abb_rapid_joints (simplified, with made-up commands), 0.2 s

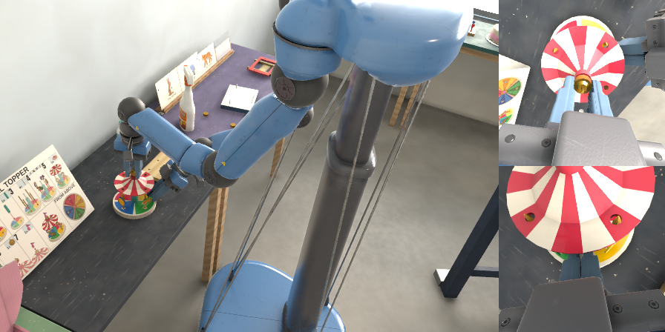R joints -21 -16 91 8 -31 -11, 438 -59 34, 63 32 -71, 45 -89 0, 6. L joints -31 21 80 0 -100 -62, 491 -36 140, 1 0 -100, -100 6 -1, 21. Torso joints 721. Base. Camera 162 1112 1141, -1 -78 -62, -99 -8 12
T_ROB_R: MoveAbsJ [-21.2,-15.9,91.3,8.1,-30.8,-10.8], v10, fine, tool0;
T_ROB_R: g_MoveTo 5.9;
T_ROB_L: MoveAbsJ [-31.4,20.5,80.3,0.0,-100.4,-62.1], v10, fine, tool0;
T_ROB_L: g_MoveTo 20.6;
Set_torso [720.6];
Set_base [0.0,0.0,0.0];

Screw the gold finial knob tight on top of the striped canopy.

T_ROB_R: MoveAbsJ [-21.0,-15.4,90.2,7.9,-30.6,-11.0], v30, fine, tool0;
T_ROB_R: g_MoveTo 8.2;
T_ROB_L: MoveAbsJ [-31.2,20.9,79.6,0.2,-100.7,-62.7], v20, fine, tool0;
T_ROB_L: g_MoveTo 45.6;
